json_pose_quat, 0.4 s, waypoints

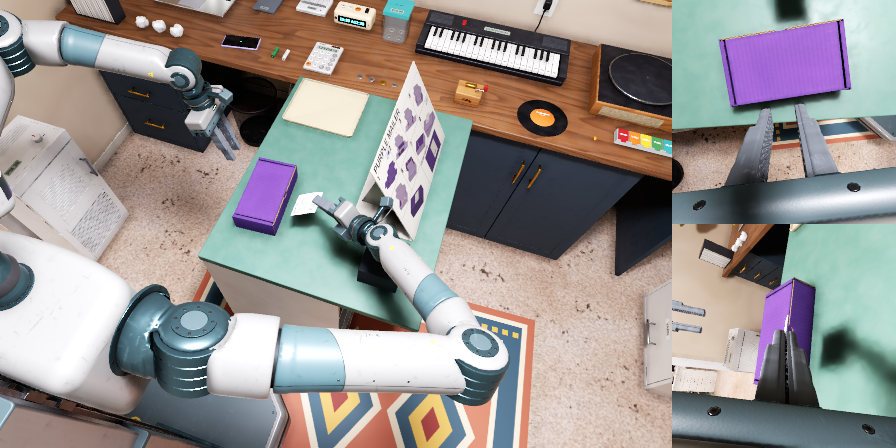R 567 -251 141, 47 77 -42, 2 -49 -87, 0. L 609 7 199, 1 -24 -97, -100 -6 1, 26. Base. Camera -16 -484 1101, 48 15 -86, 32 -95 1
{"right": {"position": [0.567, -0.251, 0.141], "rotation": [0.493, -0.835, 0.117, -0.215], "gripper": 0.000}, "left": {"position": [0.609, 0.007, 0.199], "rotation": [0.086, 0.722, -0.681, 0.087], "gripper": 0.026}, "base": [0.000, 0.000, 0.000]}

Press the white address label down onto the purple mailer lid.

{"right": {"position": [0.598, -0.118, 0.140], "rotation": [0.459, -0.856, 0.096, -0.216]}, "left": {"position": [0.602, -0.013, 0.150], "rotation": [0.084, 0.725, -0.678, 0.090]}}
